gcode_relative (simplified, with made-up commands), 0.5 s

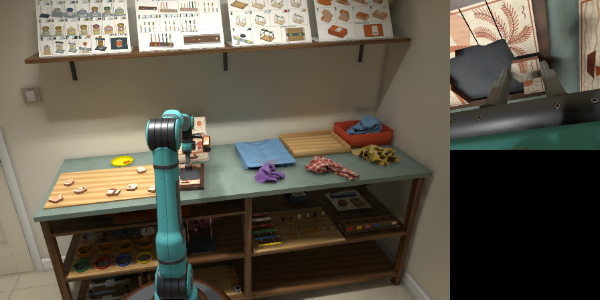R 619 290 52, 0 0 -100, 85 53 0, 47. Base. Camera -783 -725 905, 79 45 -42, 48 -88 -3

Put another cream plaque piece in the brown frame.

G91 G1 X0.2 Y0.1 Z-8.8 A0.4 B-0.2 C-0.5 S40.5
